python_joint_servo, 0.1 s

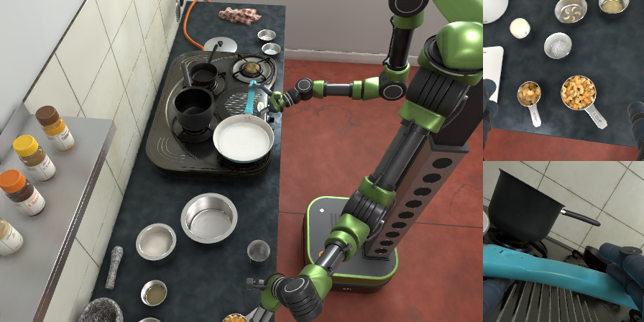R joints 7 -16 97 71 -38 -20, 576 -206 93, 100 -6 5, -8 -83 56, 82, tips 0 -52 145, 12 44 147, -12 51 146. L joints 57 32 77 41 -115 34, 509 675 160, 52 21 -83, 0 -97 -24, 126, tips 0 75 145, 12 -74 147, -12 -74 147. Torso joints 766. Camera 499 973 1226, 6 -60 -80, -100 -9 0
right.servo_j([0.119, -0.273, 1.688, 1.243, -0.657, -0.342])
right.gripper.move(0.082)
right.move_thumb(0.000, -0.052, 0.145)
right.move_index(0.012, 0.044, 0.147)
right.move_middle(-0.012, 0.051, 0.146)
left.servo_j([0.994, 0.562, 1.347, 0.709, -2.005, 0.591])
left.gripper.move(0.126)
left.move_thumb(0.000, 0.075, 0.145)
left.move_index(0.012, -0.074, 0.147)
left.move_middle(-0.012, -0.074, 0.147)
torso.move(0.766)

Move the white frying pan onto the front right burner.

right.servo_j([0.122, -0.273, 1.687, 1.279, -0.666, -0.344])
right.gripper.move(0.069)
right.move_thumb(0.000, -0.047, 0.145)
right.move_index(0.012, 0.048, 0.147)
right.move_middle(-0.012, 0.048, 0.146)
